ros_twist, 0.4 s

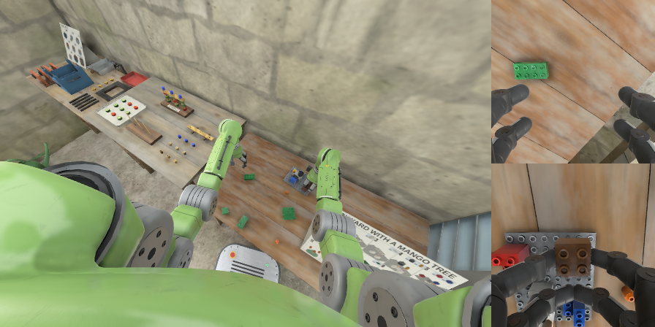R 558 -222 74, -1 0 -100, -92 39 1, 25, tips 19 -20 146, 18 21 146, -18 5 141, -18 -5 141. L 533 194 158, 0 0 -100, -27 96 0, 86, tips 19 51 147, 18 -51 147, -18 -50 147, -18 51 147. Base. Camera 102 17 893, 51 14 -85, 25 -97 0

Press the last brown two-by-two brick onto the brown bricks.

right_twist: {linear: {x: 0.007, y: 0.011, z: 0.005}, angular: {x: 0.00, y: 0.00, z: 0.00}}
right_gripper: {position: 0.010}
right_thumb: {thumb_x: 0.000, thumb_y: 0.000, thumb_z: 0.000}
right_index: {index_x: 0.000, index_y: 0.000, index_z: 0.000}
right_middle: {middle_x: 0.000, middle_y: 0.000, middle_z: 0.000}
right_ring: {ring_x: 0.000, ring_y: 0.000, ring_z: 0.000}
left_twist: {linear: {x: -0.001, y: 0.000, z: 0.001}, angular: {x: 0.00, y: 0.00, z: 0.00}}
left_gripper: {position: 0.086}
left_thumb: {thumb_x: 0.000, thumb_y: 0.000, thumb_z: 0.000}
left_index: {index_x: 0.000, index_y: 0.000, index_z: 0.000}
left_middle: {middle_x: 0.000, middle_y: 0.000, middle_z: 0.000}
left_ring: {ring_x: 0.000, ring_y: 0.000, ring_z: 0.000}
cmd_vel: {linear: {x: 0.000, y: 0.000}, angular: {z: 0.000}}
